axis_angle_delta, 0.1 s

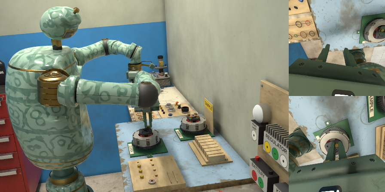R 406 17 949, 0 0 -100, 99 -14 0, 11. L 388 221 1044, 0 0 -100, -34 -94 0, 45. Base. Camera 242 -1300 1519, 11 94 -31, 99 -14 -7

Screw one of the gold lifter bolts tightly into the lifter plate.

right position: -0.2 0.0 0.0; rotation: 0.01 0.01 -1.00 27.4; gripper: 0.0
left position: 0.0 0.0 0.0
base: 0.0 0.0 0.0
